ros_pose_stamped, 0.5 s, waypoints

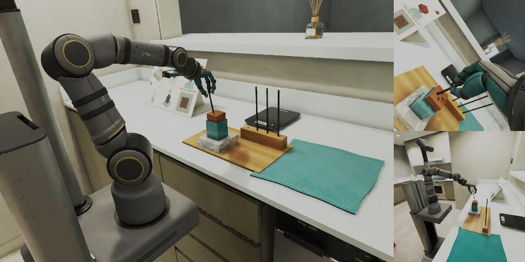R 462 116 1130, 27 -3 -96, 95 14 27, 15, tips 12 26 104, 18 53 105, 3 54 106. Base. Camera -208 -547 1416, 61 67 -42, 71 -70 -9
pose: {position: {x: 0.4624, y: 0.1162, z: 1.1305}, orientation: {x: 0.651, y: 0.746, z: 0.078, w: 0.115}}
gripper: {position: 0.0146}
thumb: {thumb_x: 0.0124, thumb_y: 0.0263, thumb_z: 0.1043}
index: {index_x: 0.0181, index_y: 0.0533, index_z: 0.1054}
middle: {middle_x: 0.0031, middle_y: 0.0537, middle_z: 0.1056}
base: {forward: 0.0000, left: 0.0000, turn_left: 0.000}

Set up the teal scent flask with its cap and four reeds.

pose: {position: {x: 0.4654, y: 0.1063, z: 1.1785}, orientation: {x: 0.651, y: 0.747, z: 0.076, w: 0.112}}
gripper: {position: 0.0149}
thumb: {thumb_x: 0.0123, thumb_y: 0.0260, thumb_z: 0.1044}
index: {index_x: 0.0181, index_y: 0.0535, index_z: 0.1056}
middle: {middle_x: 0.0031, middle_y: 0.0538, middle_z: 0.1055}
base: {forward: 0.0003, left: 0.0003, turn_left: -0.001}
